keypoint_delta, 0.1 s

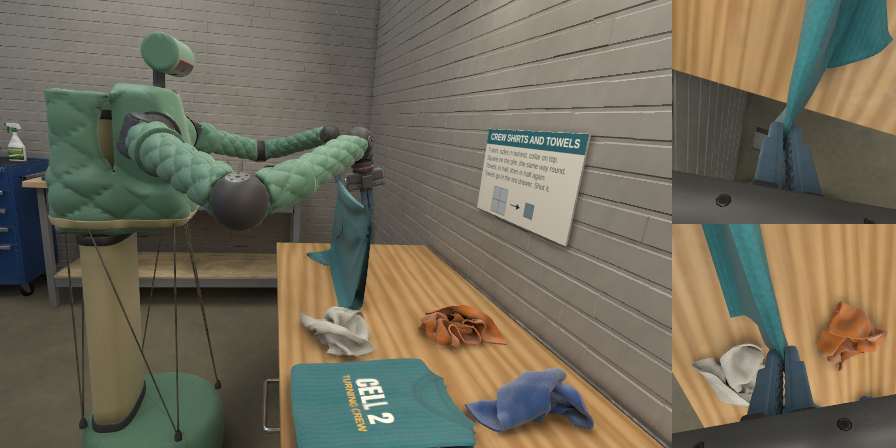R 119 255 1222, 23 97 3, 96 -23 14, 4. L 28 255 1849, 23 97 3, -96 23 -14, 4. Base. Camera 1387, 2 24 97, 100 -7 0

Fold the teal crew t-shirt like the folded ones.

R525525503492502499501501501 L524526504493500500501499501 B500500500
